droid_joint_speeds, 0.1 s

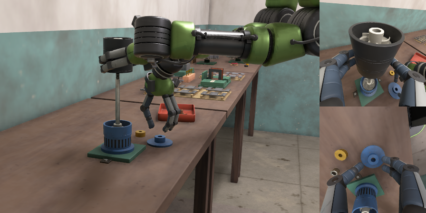R joints -45 6 81 -36 -72 -108, 429 53 57, -4 1 -100, -94 34 4, 41, tips 0 -30 146, 12 28 147, -12 28 146. L joints 23 -11 104 75 -97 14, 506 172 240, 80 -50 -34, -53 -85 0, 69, tips 0 43 145, 12 -43 146, -12 -43 146. Torso joints 771. Base. Camera 136 1079 357, 27 -94 -23, -96 -28 2

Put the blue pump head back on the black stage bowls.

[0.00, 0.04, -0.23, -0.04, 0.15, 0.12, 0.68, 0.000, 0.000, 0.000, 0.000, 0.000, 0.000, 0.000, 0.000, 0.000, 0.00, 0.01, -0.05, -0.01, 0.01, -0.05, 0.57, 0.000, 0.000, 0.000, 0.000, 0.000, 0.000, 0.000, 0.000, 0.000, 0.000, 0.000, 0.000, 0.00]
